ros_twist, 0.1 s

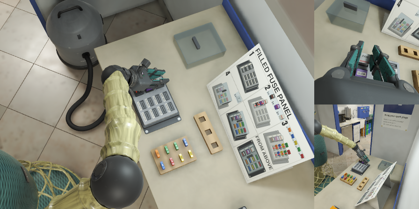R 788 109 86, 76 -7 -65, -9 -100 0, 27. Camera 495 -359 1297, 18 29 -94, 88 -47 2

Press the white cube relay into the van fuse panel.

twist: {linear: {x: 0.010, y: -0.004, z: -0.044}, angular: {x: 0.00, y: 0.00, z: 0.00}}
gripper: {position: 0.001}
